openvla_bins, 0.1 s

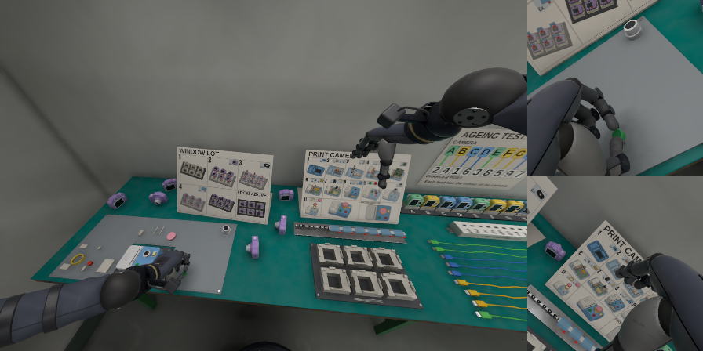R 261 -20 439, 0 76 65, -11 -64 76, 96, tips 15 -12 123, 21 106 124, 4 106 125, -13 107 122, -28 104 102. L -263 325 582, 12 76 64, -9 65 -76, 2, tips 18 -34 106, 20 -57 108, 6 -45 63, -10 -42 56, -22 -41 51. Base. Camera 657, 0 -76 -65

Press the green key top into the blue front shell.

128 128 128 128 128 128 255 128 128 128 128 128 128 128 128 128 128 128 128 128 128 128 128 123 124 128 128 128 0 128 128 128 128 128 128 128 128 128 128 128 128 128 128 128 128 128 128
